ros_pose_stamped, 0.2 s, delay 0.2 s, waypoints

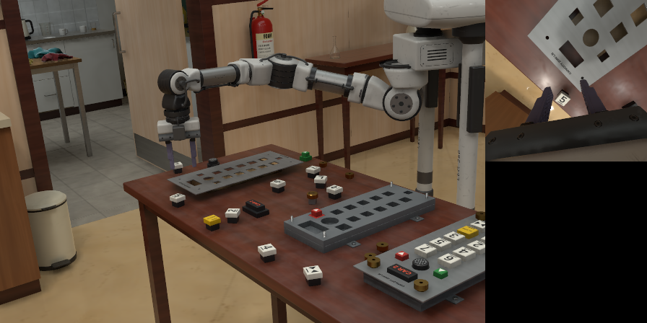R 877 84 99, 0 0 -100, -100 -3 0, 48. Base. Camera 781 1646 585, -4 -95 -30, -99 7 -8
pose: {position: {x: 0.8774, y: 0.0837, z: 0.0989}, orientation: {x: 0.719, y: -0.695, z: 0.000, w: 0.003}}
gripper: {position: 0.0481}
base: {forward: 0.0000, left: 0.0000, turn_left: 0.000}

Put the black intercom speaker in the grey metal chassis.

pose: {position: {x: 0.8391, y: -0.0280, z: 0.0992}, orientation: {x: 0.738, y: -0.675, z: -0.003, w: 0.001}}
gripper: {position: 0.0489}
base: {forward: -0.0003, left: -0.0004, turn_left: 0.000}
